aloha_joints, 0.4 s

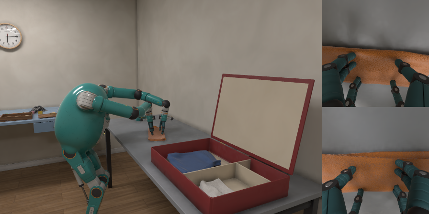R joints 90 1 -61 62 54 -92 -18, 486 155 28, 15 0 -99, -3 100 -1, 90, tips 0 -54 146, 12 53 147, -12 53 147. L joints 93 43 -78 65 -86 84 -47, 571 163 30, -14 -1 -99, 4 -100 1, 90, tips 0 54 145, 12 -53 147, -12 -53 147. Torso joints 438. Base. Camera 460 -1800 608, 5 98 -18, 100 -5 0
[1.631, 0.749, -1.362, 1.129, -1.499, 1.471, -0.819, 0.71, 0.000, 0.054, 0.145, 0.012, -0.053, 0.147, -0.012, -0.053, 0.147, 1.578, 0.024, -1.062, 1.090, 0.940, -1.606, -0.317, 0.71, 0.000, -0.054, 0.146, 0.012, 0.053, 0.147, -0.012, 0.053, 0.147, 0.438, 0.000, 0.000, 0.000]

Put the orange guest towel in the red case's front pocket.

[1.622, 0.740, -1.365, 1.116, -1.504, 1.459, -0.825, 0.72, 0.000, 0.054, 0.145, 0.012, -0.052, 0.147, -0.012, -0.053, 0.147, 1.569, 0.019, -1.068, 1.077, 0.934, -1.592, -0.321, 0.72, 0.000, -0.054, 0.146, 0.012, 0.053, 0.147, -0.012, 0.053, 0.147, 0.438, 0.000, 0.000, 0.000]
